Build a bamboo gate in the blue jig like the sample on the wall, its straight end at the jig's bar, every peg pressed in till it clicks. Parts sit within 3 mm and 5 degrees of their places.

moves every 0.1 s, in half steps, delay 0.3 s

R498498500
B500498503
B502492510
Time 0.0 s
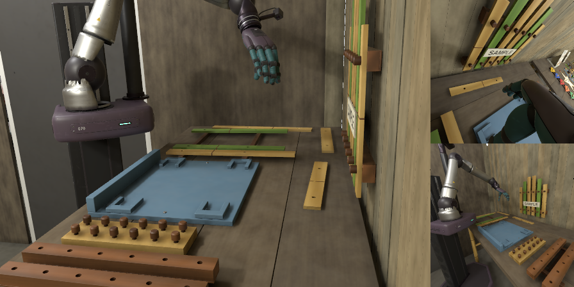C516 R529533525500600500532500405096t515488623i521606624m504606625r487607622l472604602e436447560

B504484519
B506476528
B507468538
B509461546
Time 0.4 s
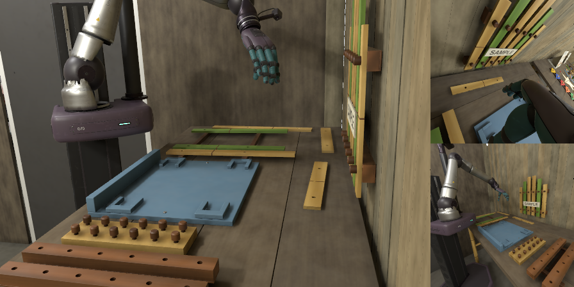C516 R528534527500600500534500406096t515488623i521606624m504606625r487607622l472604602e434447560

B511455554
B513450560
B515445566
B516442571
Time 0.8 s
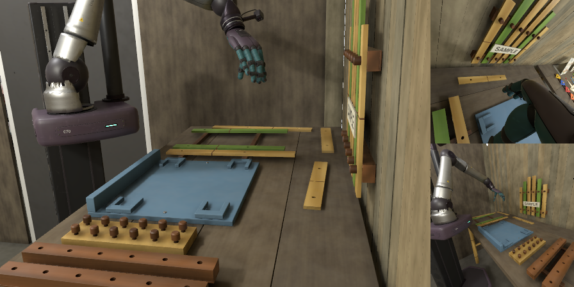C516 R517533535500600500545500411096t515488623i521606624m504606625r487607622l472604602e422447557

R498500498 B517439575
B518436578
B518435579
B518435579
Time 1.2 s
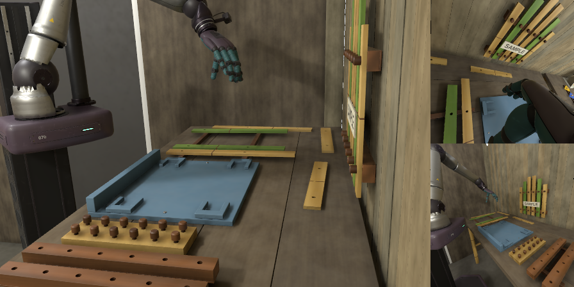C516 R499533546500600500563500422096t515488623i521606624m504606625r487607622l472604602e402447548

B518436579
B518437577
B516440573
B515444568
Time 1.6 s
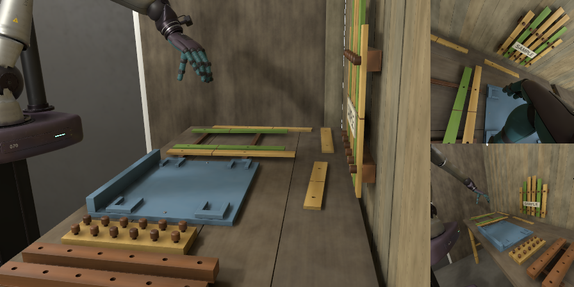C516 R475533554500600500580500440096t515488623i521606624m504606625r487607622l472604602e381447533

B514448563
B512453557
B510459550
B508466542
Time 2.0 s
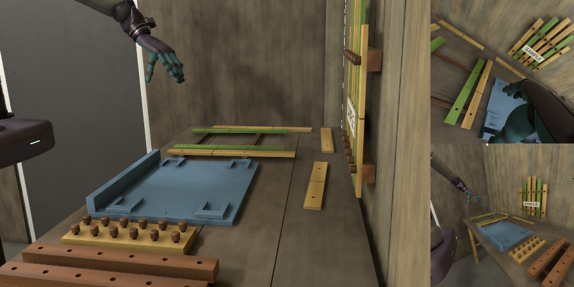C516 R456533556500600500590500456096t515488623i521606624m504606625r487607622l472604602e366447514

B507473533
B505480524
B502488514
hold
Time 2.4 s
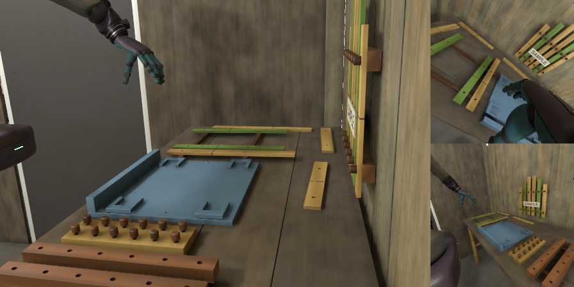C516 R440533555500600500596500471096t515488623i521606624m504606625r487607622l472604602e357447500

hold
hold
hold
hold
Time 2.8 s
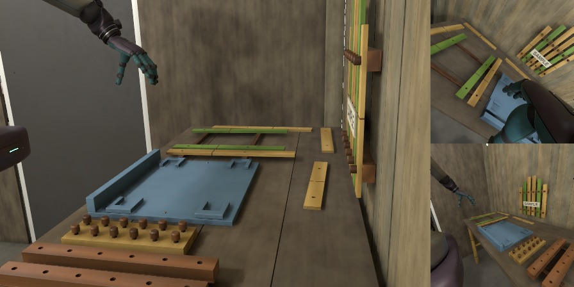C516 R435533554500600500597500476096t515488623i521606624m504606625r487607622l472604602e355447495

hold
hold
hold
Rr500498500
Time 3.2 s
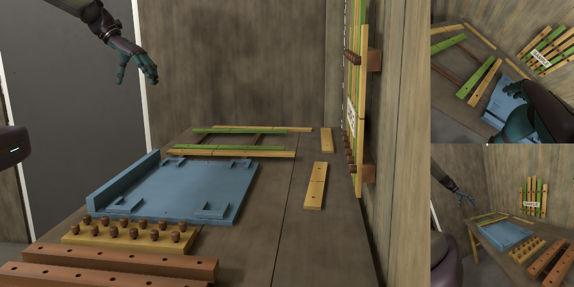C516 R435534554500600500597500476096t515488623i521606624m504606625r487607622l472604602e355447495

Ri501500500m501500500r500475500l501490505
Ri502500500m502500500r501445484l504460505
Rr502440459l507438484
Ri502500500r503461446l506447457
Rr501487461l503474456
Rr501499483l500497472
Rr500500496l500501493
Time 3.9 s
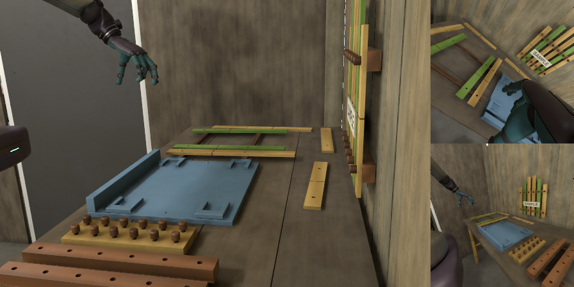C516 R435534554500600500597500476096t515488623i522605624m505606625r488565615l474578610e355447495

R499500494t500506501i500491501m500493500l501501496
R500502482500496500500t500512501i500485501m500488500r500500499
R502506464500490500500t500513501i500486500m500488500
R505514436500482500500t500513500i500489500m500488500l500500499
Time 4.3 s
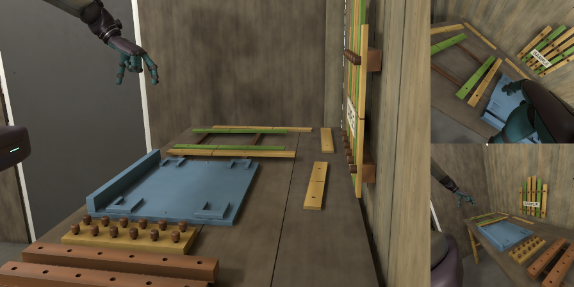C516 R435534554500600500597500476096t515488623i524605624m506606625r490540567l478539562e355447495

R506520412500476500500t500512500i500488500m500488500
R509526388500470500500t500513500i500487500m500488500
R511530372500466500500t500512500i500495500m500488500
R512534364500462500500t500504500i500496500m500495500
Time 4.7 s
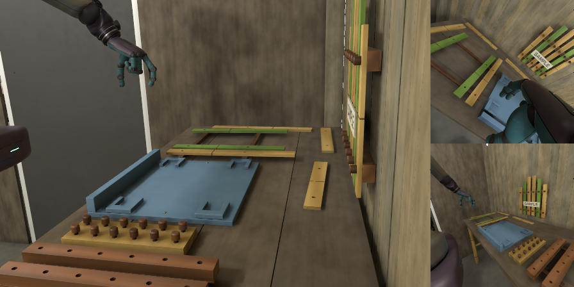C516 R435535549500600500598500480074t515502624i524589625m506593625r490540566l479539560e355445491

R510534360500462500500t500503500m500495500
R510534360500460500500t500499500i500499500m500499500
R508532366502462500500t500510499i499495499m500494499r500500499l500500499
R507528384502468500500t500501500i500499500m501499500r499500500l501500500
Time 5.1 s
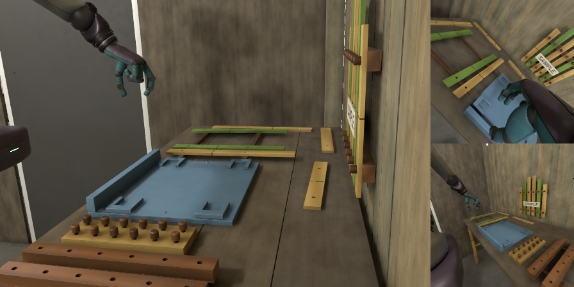C516 R438540529500600500600500499048t515515624i524579625m506579625r490540566l479539560e354440477

R507522406500474500500t501511499i500494500m500494499r500500499l500500499
R507518420500478498500t500497500i500502500m500502500r500500501l500500501
R504516428498480498500
R506514430500480498500i500503500
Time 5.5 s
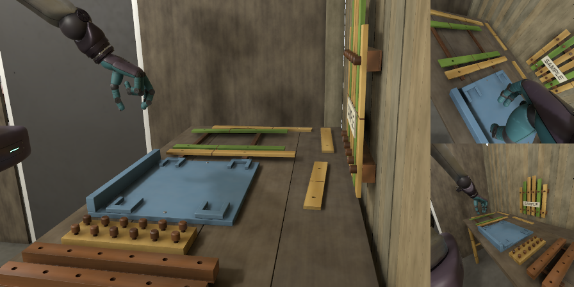C516 R439545507499600501598501521040t515520624i523575625m506575625r490540566l479539559e353438464

R504514432500482500500
R506514432500482500500l500500499
R506516432500482500500
R507518424500478498500
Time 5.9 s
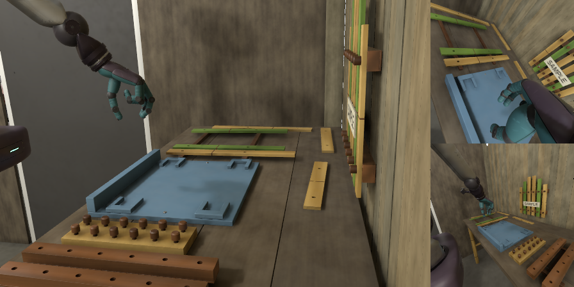C516 R440549495499600500594500533043t515518624i523576625m506576625r490540566l478539560e354438460

R508520414500474498500
R510522400500472498500
R511524387500468498500l501500500
R513528373500464498500
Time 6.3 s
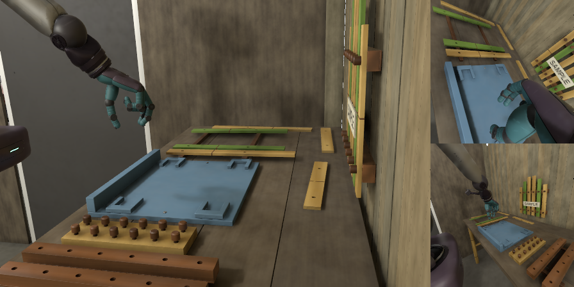C516 R442552483499600500591501542044t515517624i524576625m506577625r490540566l478539559e357438457

R512532362500462498500
R512534358500460500500
R510534358500460500500
R510536358500460500500e588538440
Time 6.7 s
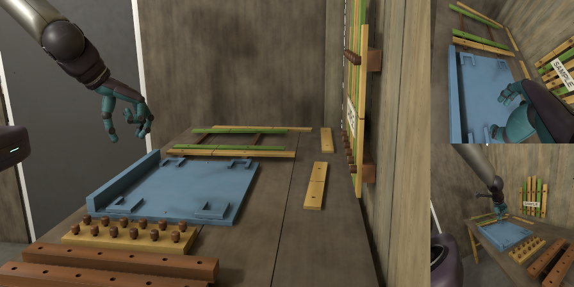C516 R443555468499600500583500556044t515517624i524576625m506577625r490540566l479539559e364439453

R509536358500460500500
R510536360500462500500
R510534360500462500500
R510534360500462500500
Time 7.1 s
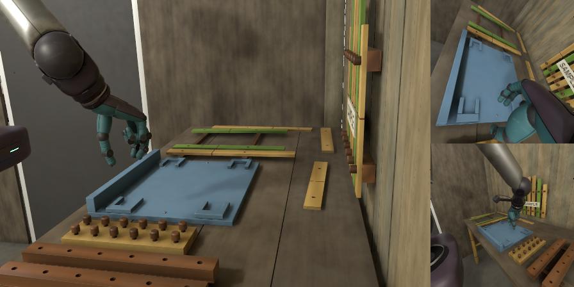C516 R446562442500600500566500575044t515517624i524576625m506577625r490540566l479539559e379444444

R508534364500462500500
R509532372500464500500e557572426
R507528390500470500500
R506524412498476500500
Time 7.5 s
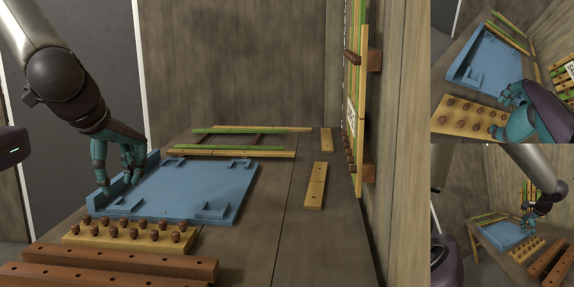C516 R448567418500600500547500588044t515517624i524576625m506577625r490540566l479539559e391453431

R503528438498482500500
R502532462
R500530482500494500500
R499522494
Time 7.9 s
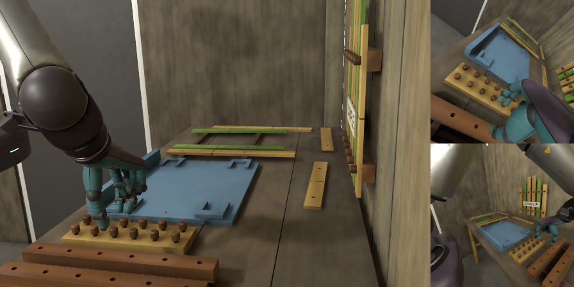C516 R450573399500600501530499595044t515517624i524576625m506577625r490540566l479539559e399464420

hold
hold
hold
hold
